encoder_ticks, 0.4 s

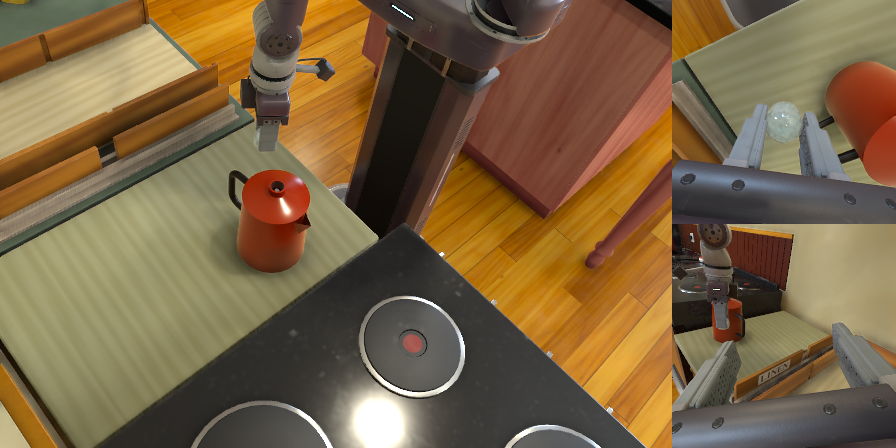R joints 88 77 -8 118 -131 -81 155, 233 -351 283, 71 70 -7, 68 -66 33, 94. L joints -36 43 34 96 2 5 0, 333 -14 140, 1 -1 -100, 56 83 0, 35. Torso joints 888. Base. Camera 835 505 930, -48 -32 -81, -71 69 15
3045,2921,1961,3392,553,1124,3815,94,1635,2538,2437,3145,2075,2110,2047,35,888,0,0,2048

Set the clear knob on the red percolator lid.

3045,2921,1961,3392,553,1124,3815,94,1696,2475,2422,3189,2055,2144,2212,25,888,0,0,2048
